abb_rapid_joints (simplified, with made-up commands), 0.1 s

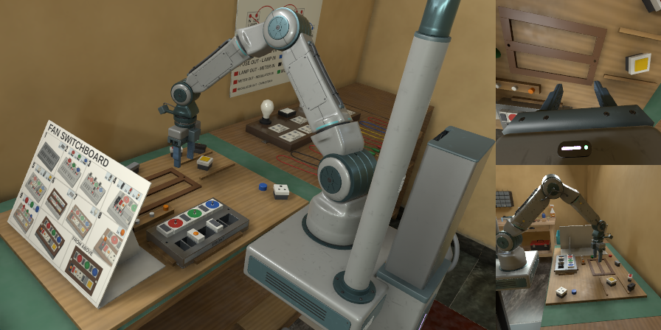R joints 14 40 26 99 -22 46 8, 585 41 942, -1 0 -100, 24 -97 -1, 61. Torso joints 564. Base. Camera -274 821 1578, 53 -69 -48, -75 -65 10
MoveAbsJ [14.4,39.8,25.7,99.5,-22.3,46.2,8.0], v10, fine, tool0;
g_MoveTo 60.8;
Set_torso [563.7];
Set_base [0.0,0.0,0.0];

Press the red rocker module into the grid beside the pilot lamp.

MoveAbsJ [13.5,43.5,21.9,91.1,-19.6,49.4,15.0], v400, fine, tool0;
Set_base [0.2,0.0,0.0];
